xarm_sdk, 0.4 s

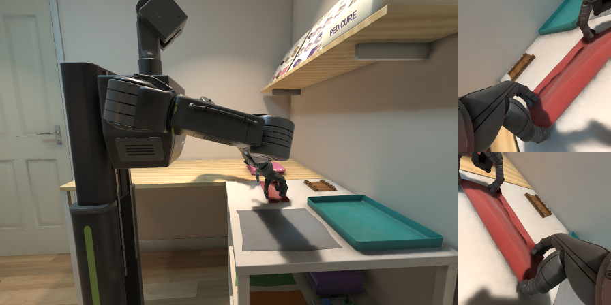R 459 149 24, -1 0 -100, 96 30 -1, 51, tips 12 7 105, 20 71 105, 6 71 105, -8 34 55, -18 33 50. L 465 363 24, -1 0 -100, -98 20 1, 50, tips 12 -8 104, 20 -71 106, 5 -70 105, -8 -34 55, -18 -33 50. Base. Camera 249 -677 328, 4 99 -15, 100 -4 -2
right.set_servo_cartesian([459.3, 149.4, 24.0, -179.7, -0.1, 107.2])
right.set_gripper_position(536)
right.move_thumb(12.1, 7.5, 104.7)
right.move_index(19.8, 70.8, 105.5)
right.move_middle(5.5, 71.0, 104.9)
right.move_ring(-8.3, 33.6, 55.4)
right.move_little(-17.6, 32.5, 50.0)
left.set_servo_cartesian([465.2, 363.2, 23.7, 179.6, -0.1, -101.7])
left.set_gripper_position(529)
left.move_thumb(12.5, -7.8, 104.4)
left.move_index(19.7, -70.9, 105.5)
left.move_middle(5.3, -70.3, 105.3)
left.move_ring(-8.0, -33.6, 55.1)
left.move_little(-17.7, -32.9, 50.0)
base.move(0.0, 0.0, 0.0)

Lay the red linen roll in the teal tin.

right.set_servo_cartesian([458.7, 149.1, 9.7, -179.6, -0.1, 107.3])
right.move_thumb(12.3, 7.4, 104.1)
right.move_index(19.8, 71.1, 105.5)
right.move_middle(5.5, 71.3, 104.9)
right.move_ring(-8.3, 34.0, 55.1)
right.move_little(-17.3, 32.4, 50.1)
left.set_servo_cartesian([464.3, 362.9, 9.3, 179.6, -0.1, -101.7])
left.set_gripper_position(532)
left.move_thumb(12.5, -7.4, 104.4)
left.move_middle(5.8, -70.2, 105.6)
left.move_ring(-8.1, -33.7, 54.5)
left.move_little(-17.5, -33.2, 50.2)
base.move(-0.1, -0.1, 0.0)
